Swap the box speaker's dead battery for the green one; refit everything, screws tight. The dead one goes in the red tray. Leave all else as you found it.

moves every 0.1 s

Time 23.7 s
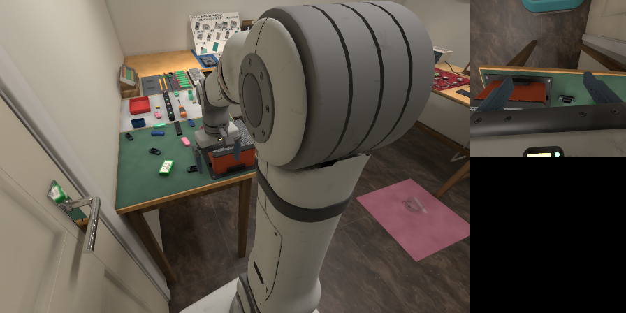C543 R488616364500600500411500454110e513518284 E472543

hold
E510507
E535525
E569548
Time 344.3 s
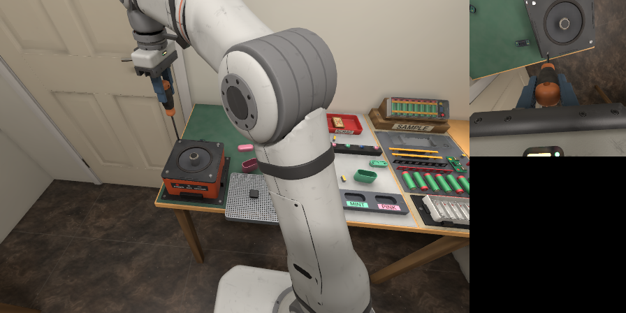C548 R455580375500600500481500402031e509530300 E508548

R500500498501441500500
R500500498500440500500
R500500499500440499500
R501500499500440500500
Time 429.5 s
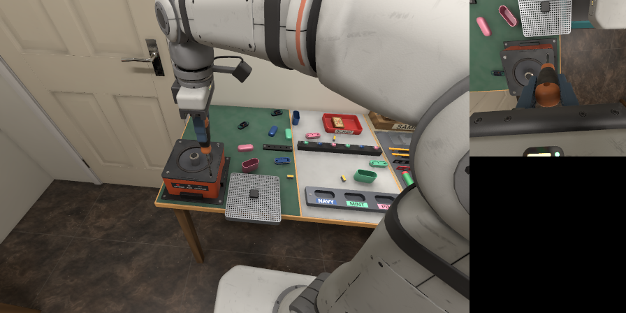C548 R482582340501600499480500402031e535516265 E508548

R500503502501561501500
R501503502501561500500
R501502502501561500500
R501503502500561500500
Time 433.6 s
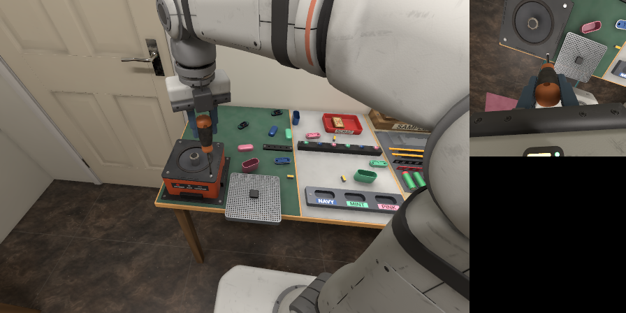C548 R483581339500600500594500533031e536516263 E508548

hold
hold
R501503499500500500500
R501506499
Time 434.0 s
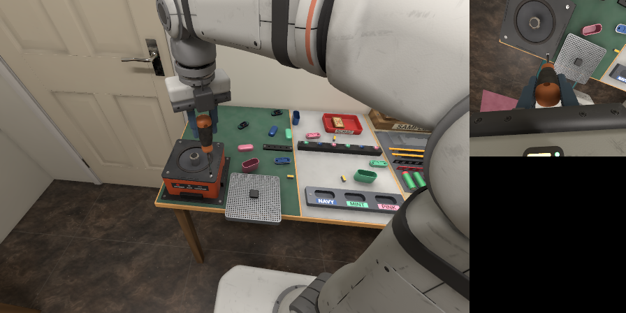C548 R483581339500600500594500535031e536516263 E508548

R500506500
R500505501500504500500
R499503500500524500500
R499503500500546500500
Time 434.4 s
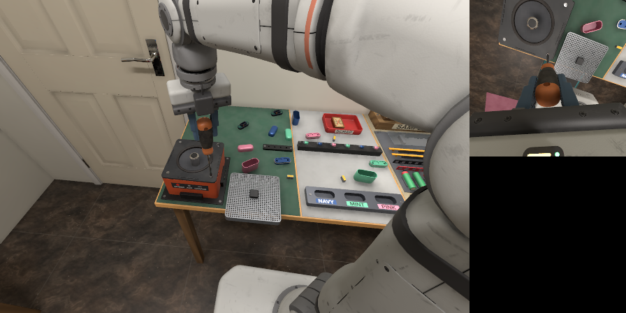C548 R483582339500600500597500523031e536516263 E508548

R498503500500558500500
R498503501499561500500
R498503501499562500500
R498503501500562500500
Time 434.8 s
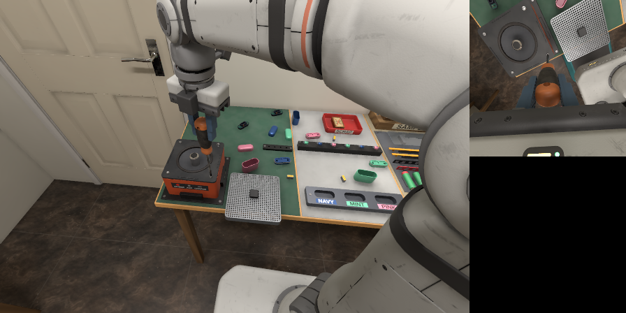C548 R483582339500600500582500442031e536516264 E508548

R498503501500562500500
R499503502500562500500
R499503502500562501500
R500503502500561501500
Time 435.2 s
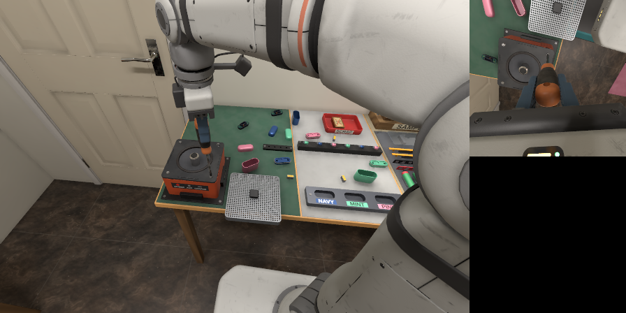C548 R482582339501600500519500402031e536516264 E508548

R500503502500561500500
R500503502500562500500
R500503502500562500500
R501503502500562500500
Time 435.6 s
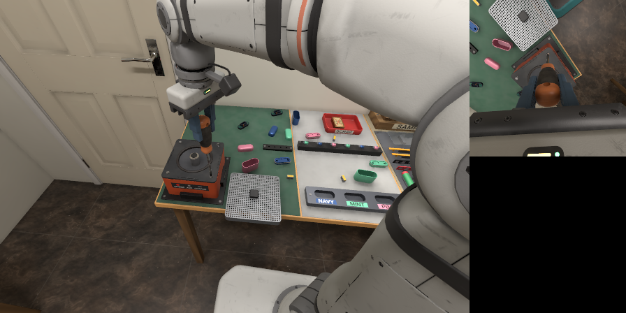C548 R483582340500600500437500422031e535516265 E508548

R501503502500562500500
R501503501501562500500
R501503500501562500500
R501503500501562500500
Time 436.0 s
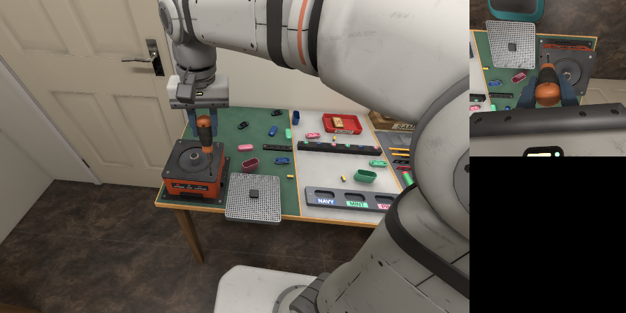C548 R483582340500600499400500508031e535516265 E508548

R501503500501562500500
R501503500501560500500
R501503500500545500500
R501503501500529500500
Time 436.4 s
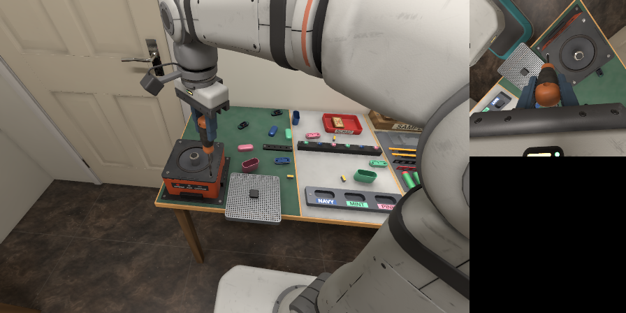C548 R484582340500600499434500575031e536516264 E508548

R500500500500497500500
hold
hold
hold
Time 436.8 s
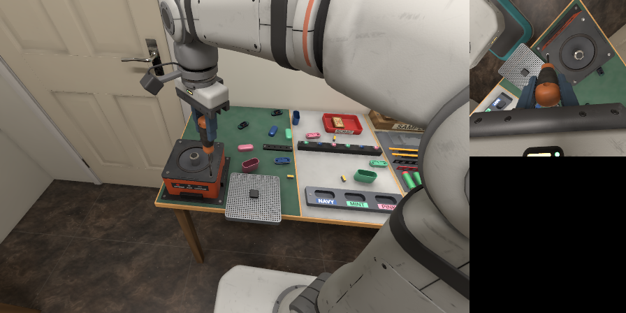C548 R484582340500600500432500573031e536516264 E508548

hold
R500495500
R499490500500496500500
R499488501500477500500
R499490502500456500500
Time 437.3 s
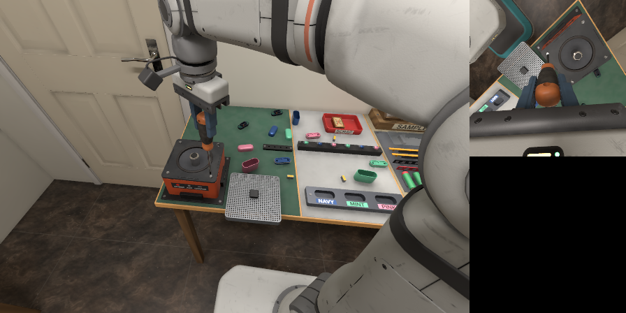C548 R484579340500600500423500564031e536516264 E508548

R499494506500445500500
R500498510500443500500
R500500514500442500500
R501500517500442500500
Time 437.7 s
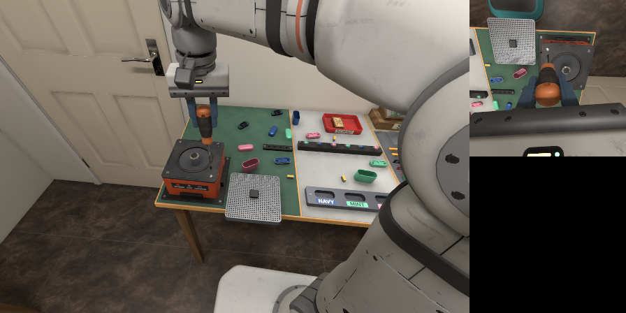C548 R483578344500600500401500489031e534516267 E508548

R501500519500442500500
R502499522500442500500
R502499523500442500500
R502500524501442500500
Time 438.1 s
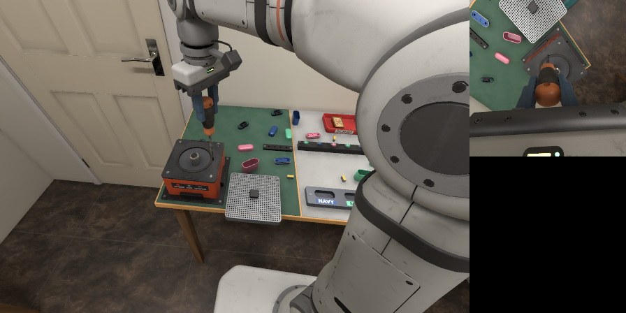C548 R484578352500600499441500419031e531517273 E508548

R502500524501442500500
R503500523500442500500
R503500521500442500500
R503500520500442500500
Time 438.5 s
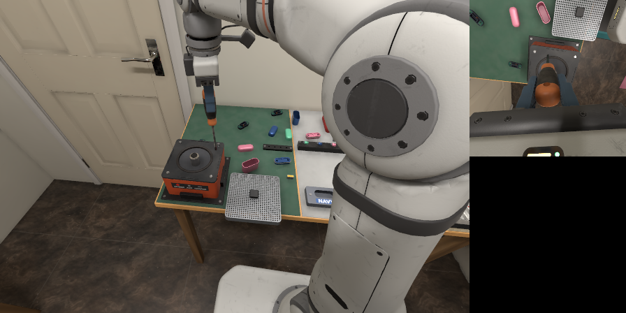C548 R485578362500600500520500402031e528519280 E508548

R503499517500442500500
R503500514500442500500
R502501510500442500500
R502501506500442500500
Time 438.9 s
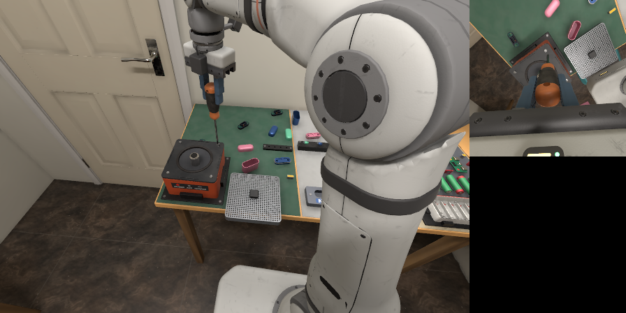C548 R486578368500600500586499449031e527520285 E508548

R502502503500442500500
R502501500500446501500
R501501499500465501500
R501500499500486500500
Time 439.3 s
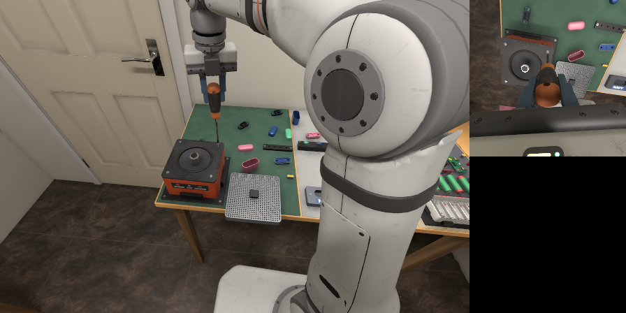C548 R487578369500600500599500514031e527520285 E508548

R500500500
hold
hold
R500502503
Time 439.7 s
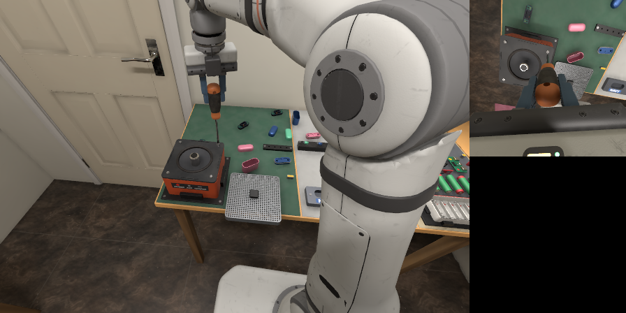C548 R487579369500600500598500519031e527520285 E508548

R500504505
R500505504
R500505501
R500505499
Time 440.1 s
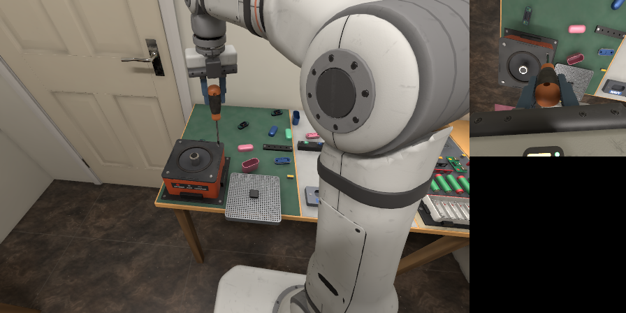C548 R487581370500600500598500519031e526521286 E508548

R500505500500503500500
R500505500500523500500
R499505500500546500500
R498504501500558500500
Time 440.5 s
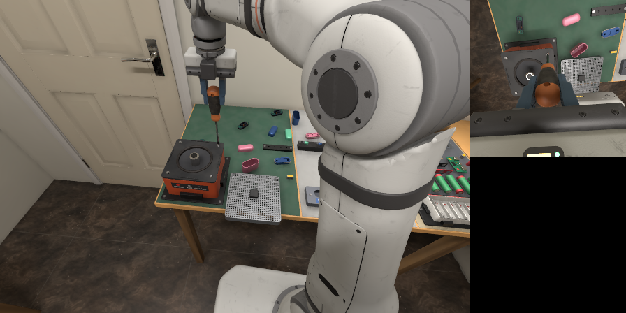C548 R487581370500600500599500487031e527521286 E508548

R498504501500560500500
R498504501499560500500
R498504501500560500500
R498504502500561500500
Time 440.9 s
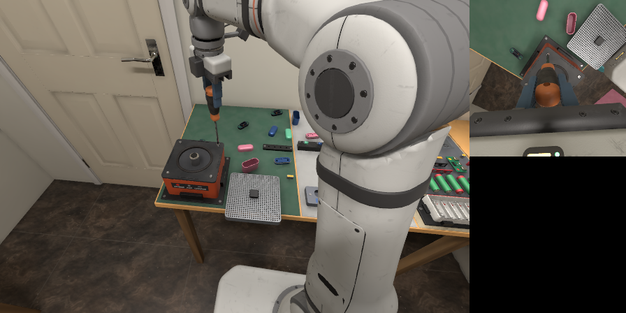C548 R486581370500600500556500417031e526521287 E508548

R499504502500561500500
R499504502500560501500
R500504502500560501500
R500504502500561501500
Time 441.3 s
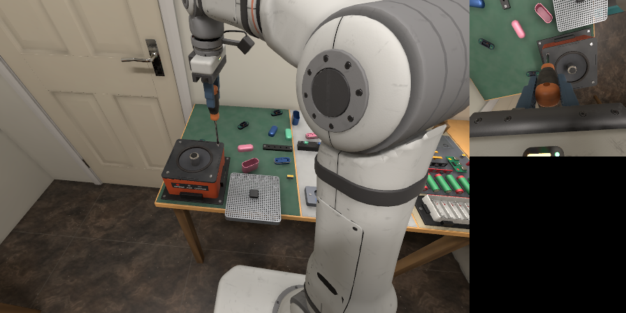C548 R486581371501600500474501403031e526521287 E508548

R500504503500561501500
R500504502500560501500
R500504502500560500500
R500504502500561500500
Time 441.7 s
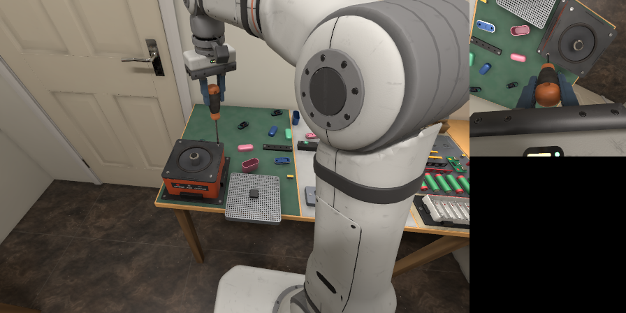C548 R487581371501600500406501466031e526521288 E508548

R501504501501561501500
R501504501501561501500
R501504501501560500500
R501504501500560500500
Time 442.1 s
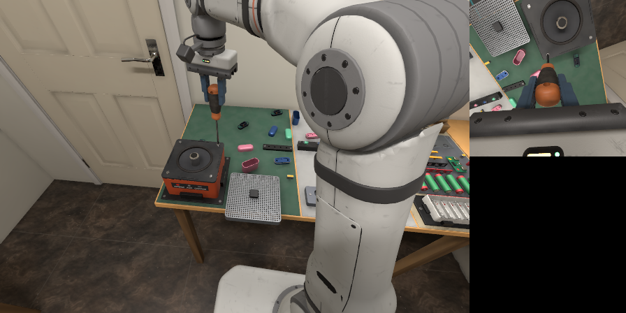C548 R487581371501600499413501549031e526521288 E508548

R501504500501561500500
R501504500501561500500
R500504500501557500500
R500504500501537500500
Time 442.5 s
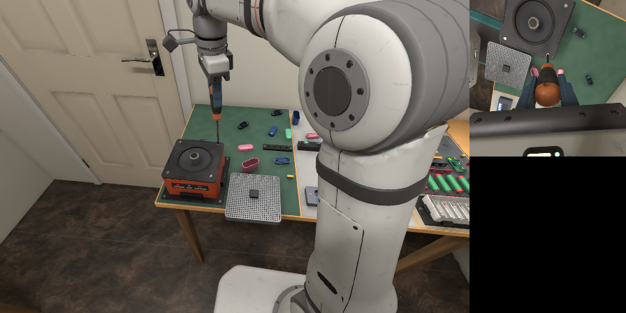C548 R488581371500600499468501595031e526521287 E508548

hold
hold
hold
R500499502
R500495502500497500500
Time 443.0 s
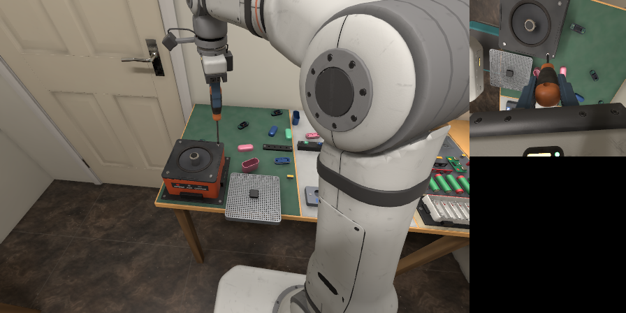C548 R488581371500600499480501598031e526521287 E508548

R500494502501477500500
R499496501501455500500
R499498500500443500500
R498500501500440500500
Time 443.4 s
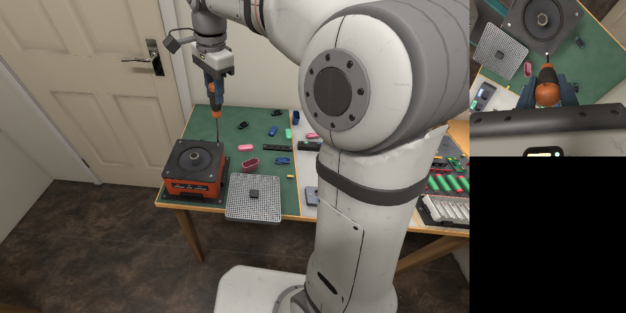C548 R487580371500600500442500582031e526521287 E508548

R499500501500440500500
R498500500500440500500
R498500500500440500500
R498499499500440500500
